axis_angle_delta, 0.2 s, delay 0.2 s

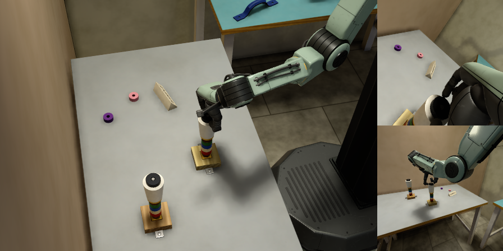R 628 59 1006, 0 0 -100, 6 -100 0, 30, tips 22 22 129, 22 90 130, 8 53 83, -14 48 75. Camera 1012 1035 2228, -20 -61 -77, -95 30 1

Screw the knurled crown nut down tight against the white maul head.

position: 0.0 -0.1 0.0; rotation: 0.00 0.01 1.00 22.4; gripper: 2.9; thumb: 0.0 0.0 0.0; index: 0.0 0.0 0.0; middle: 0.0 -0.1 0.6; ring: 0.0 0.0 0.3
